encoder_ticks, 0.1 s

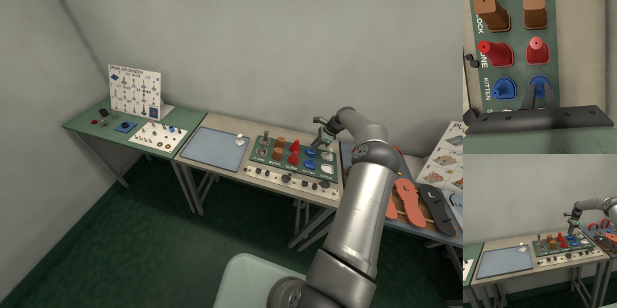R joints 17 67 23 47 -6 70 -96, 744 -35 60, 1 28 -96, 100 1 1, 17. Torso joints 539. Base. Camera 7 176 706, 63 22 -75, 33 -94 0
2238,2807,2314,2581,1983,2842,961,17,539,0,0,2048

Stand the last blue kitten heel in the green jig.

2239,2812,2314,2586,1983,2832,959,0,539,0,0,2048
